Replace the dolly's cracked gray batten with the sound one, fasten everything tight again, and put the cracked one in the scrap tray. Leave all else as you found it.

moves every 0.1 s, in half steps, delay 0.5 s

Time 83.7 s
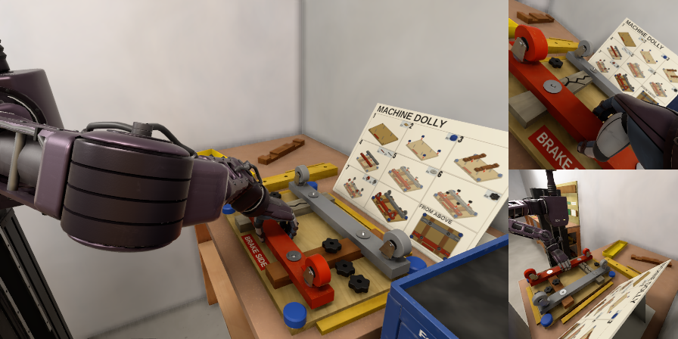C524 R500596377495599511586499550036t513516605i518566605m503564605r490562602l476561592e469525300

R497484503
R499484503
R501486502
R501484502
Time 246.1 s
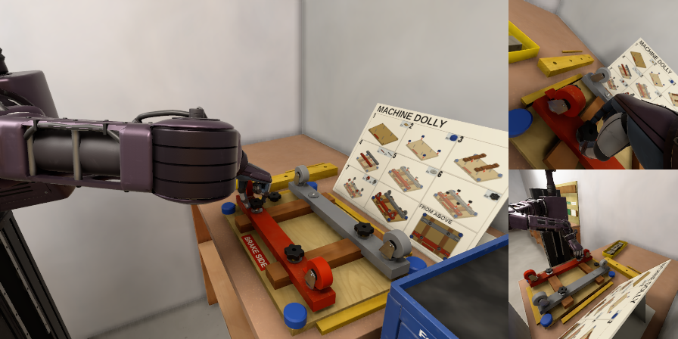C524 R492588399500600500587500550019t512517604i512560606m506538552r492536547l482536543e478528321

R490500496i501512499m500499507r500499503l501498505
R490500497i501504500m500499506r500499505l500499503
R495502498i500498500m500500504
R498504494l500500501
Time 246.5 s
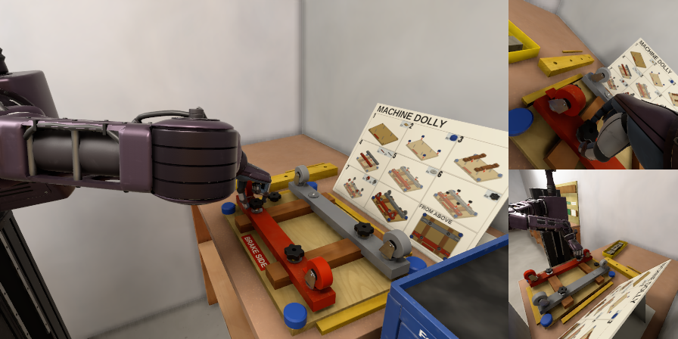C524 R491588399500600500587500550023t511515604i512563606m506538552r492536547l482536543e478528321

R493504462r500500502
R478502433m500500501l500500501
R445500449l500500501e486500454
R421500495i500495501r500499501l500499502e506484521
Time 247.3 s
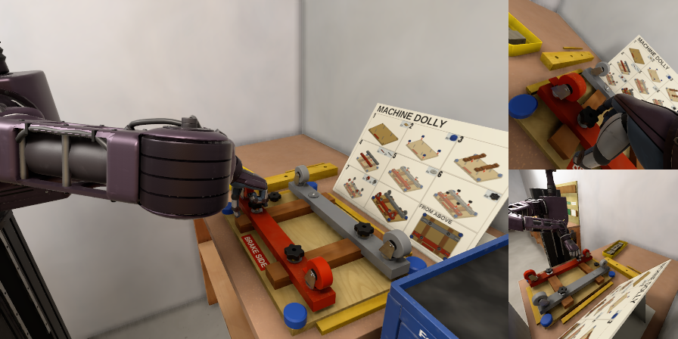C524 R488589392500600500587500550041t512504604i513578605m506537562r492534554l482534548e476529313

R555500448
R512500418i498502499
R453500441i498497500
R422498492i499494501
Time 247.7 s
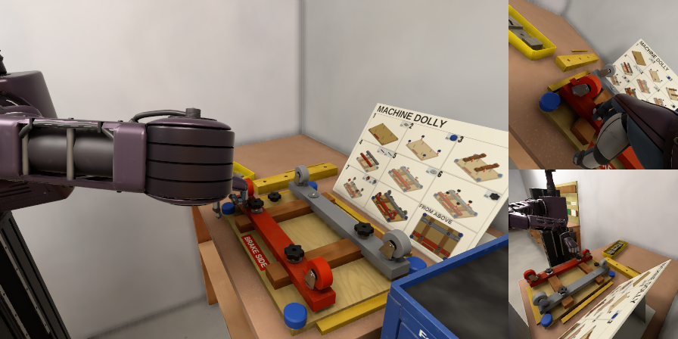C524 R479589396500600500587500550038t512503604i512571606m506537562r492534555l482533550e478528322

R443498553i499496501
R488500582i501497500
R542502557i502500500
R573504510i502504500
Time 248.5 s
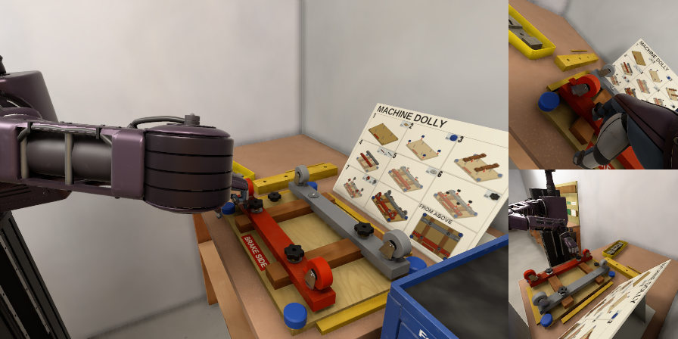C524 R479589396500600500587500550037t512503604i511569606m506537562r492534555l482533550e478529321

R441500552i499494501
R483500582i501494501
R543500558i502499500
R574502507
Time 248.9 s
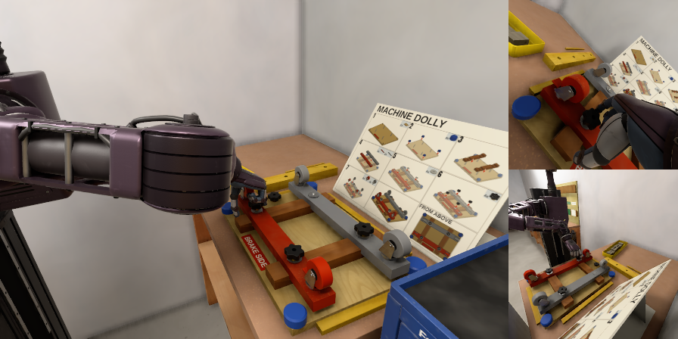C524 R488590392500600500586500550043t512504604i514582604m506537562r492534555l482533550e476529314

R555500450i500504500
R514500417i498506500
R457500440i497498500
R424500492i498493500
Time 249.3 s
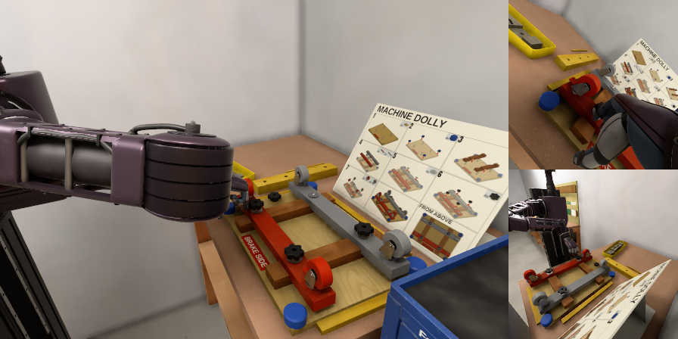C524 R478589394500600500587500550038t512503604i511571606m506537562r492534555l482533550e478531320

R442500553i499494500
R485500581
R543502558i502500500
R575504515i502504500
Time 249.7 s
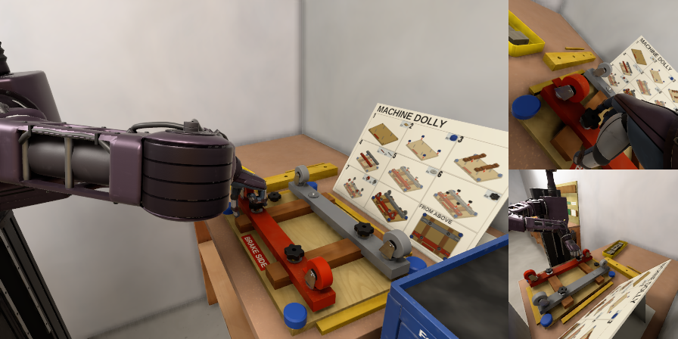C524 R488590392500600500586500550043t512504604i514581605m506537562r492534555l482533550e476530314

R566500489i501505500
Ri498506500
Ri498502500
Ri499500500
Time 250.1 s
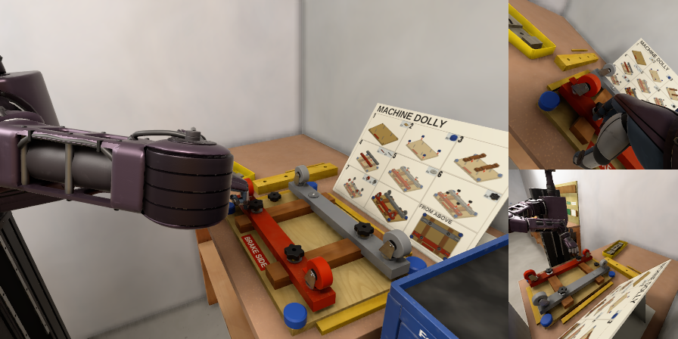C524 R479589396500600500587500550037t512503604i511569605m506537562r492534555l482533550e477533320

hold
hold
hold
hold
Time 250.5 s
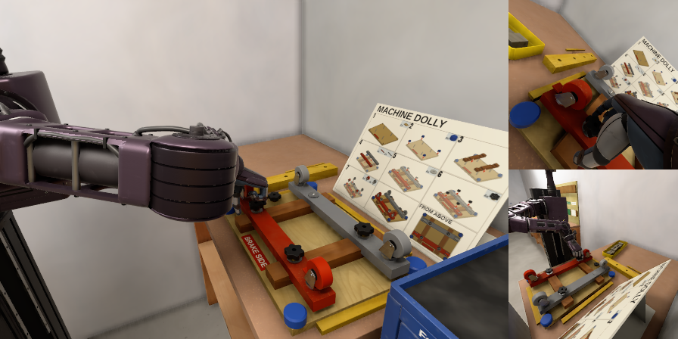C524 R489590398500600500586501551039t512504604i514574605m506537562r492534555l482533550e477532319

hold
R490498463
R475498432
R446498446e485494452
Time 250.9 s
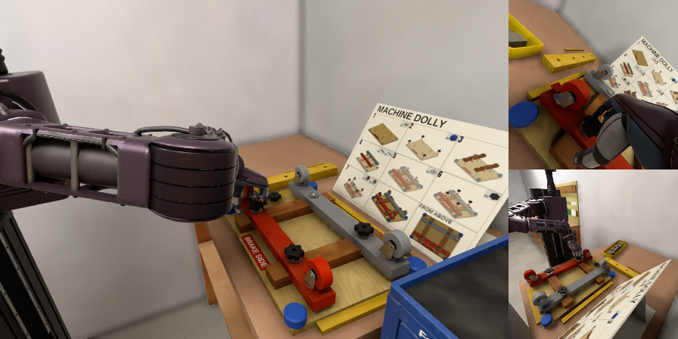C524 R490590398500600500586500550040t512504604i513575605m506537562r492534555l482533550e477532319

R422500494e507478519
R444500555i500497500e528456581
R488500582i502497500
R544500558i502501500
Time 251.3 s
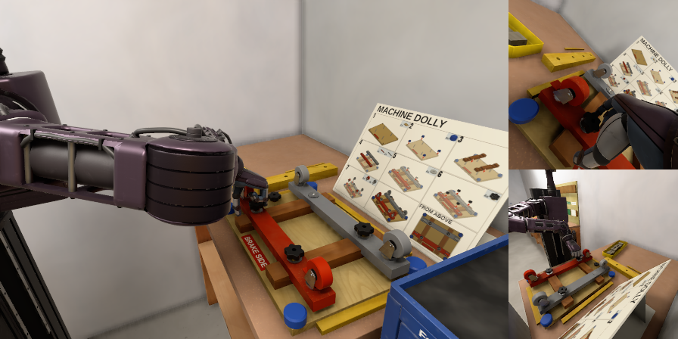C524 R489590396500600500586500550040t512504604i513575605m506537562r492534555l482533550e477532318

R575502509i501505500
R555500450
R513500419i498504500
R453500441
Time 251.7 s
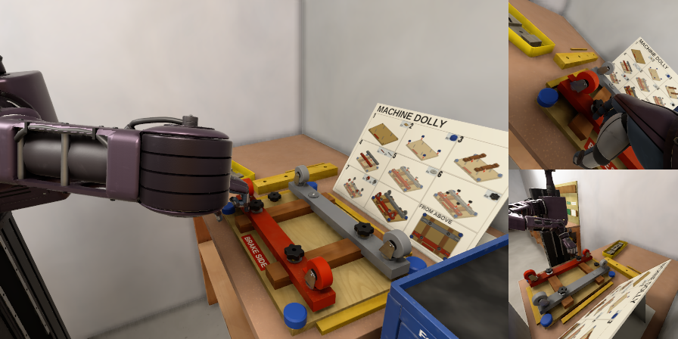C524 R478590394500600500587500550038t512503604i511571605m506537562r492534555l482533550e477529317

R422500492i498493501
R442498553i499494501
R487500585i501495501
R545500559i501500500
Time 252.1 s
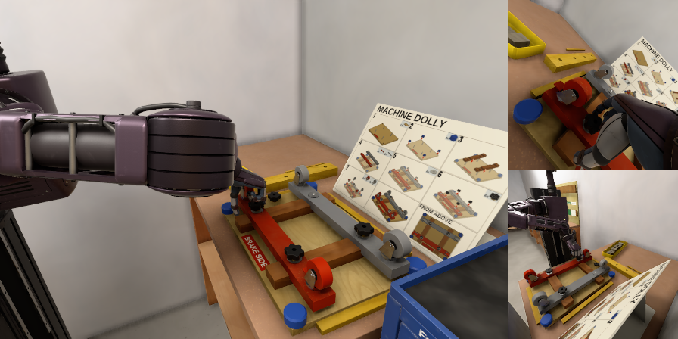C524 R488590397500600500586500551041t512504604i515578605m506537562r492534555l482533550e478526320

R574502507
R555498448i500503499
R518498415i498503499
R492498430
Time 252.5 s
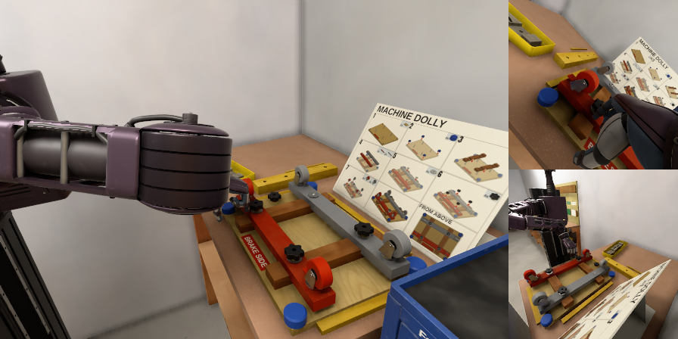C524 R479590392500600500587500550039t512503604i511573606m506537562r492534555l482533550e477528317

R487498467i499495501
hold
hold
hold
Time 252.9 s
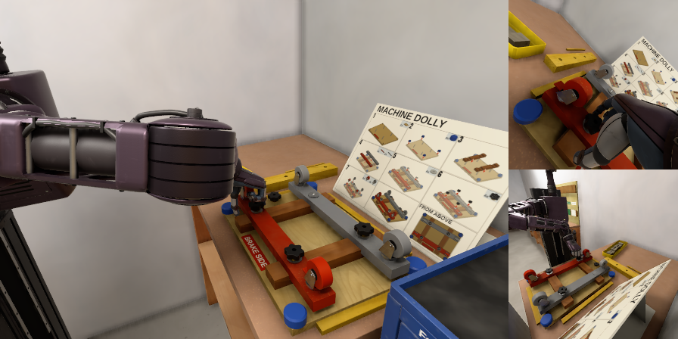C524 R489590395500600500586501551042t512504604i514579605m506537562r492534555l482533550e478528319

R499500498
R497500499
R494500502
R489498504
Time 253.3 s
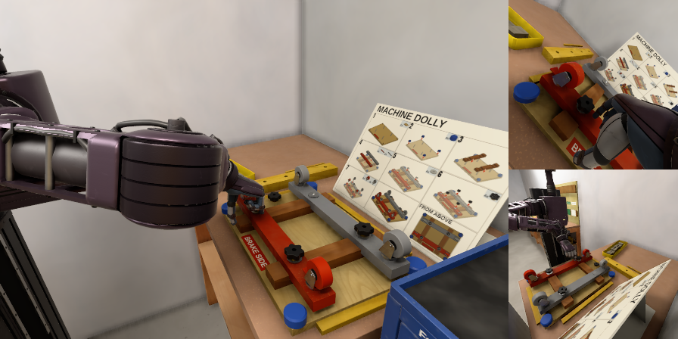C524 R487590388500600500586500550040t512504604i512575605m506537562r492534555l482533550e475528311

R486498503
R484498504
R484498504
R484498504
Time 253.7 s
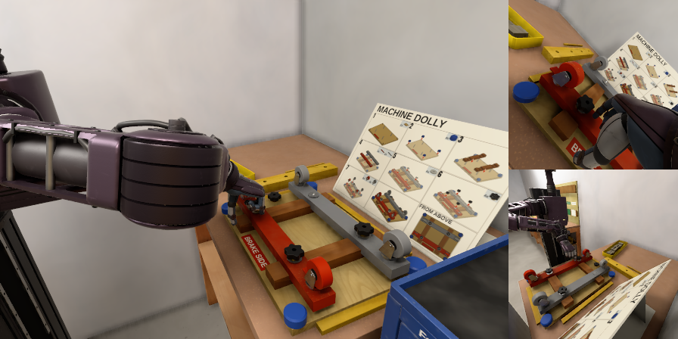C524 R487590388500600500586500550040t512504604i512575606m506537562r492534555l482533550e475528310

R485500506
R485500506
R486500508i501500500
R486498508
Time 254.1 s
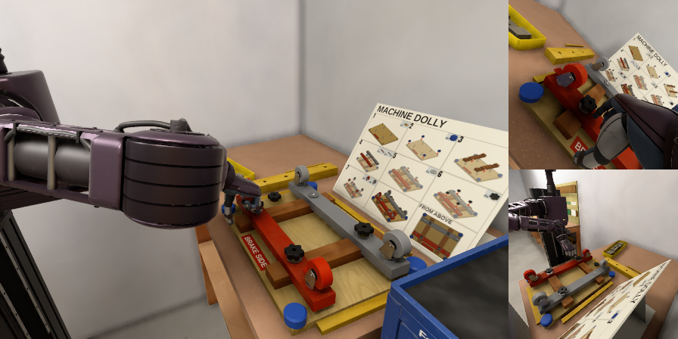C524 R485590388500600500586500550040t512504604i512575606m506537562r492534555l482533550e475528311

R487498510i502500500
R487498511
R488500513i502501500e505494513
R488500513i502502500e506488515
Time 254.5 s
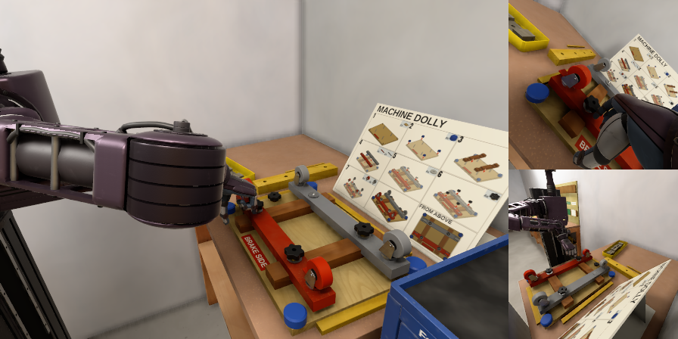C524 R483590389500600500587500550040t512504604i511575605m506537562r492534555l482533550e475529312

R491500514e506488515
R493500516500500500500i502503500e505494517
R496500517e505496517
R496500517i502504499e505496517
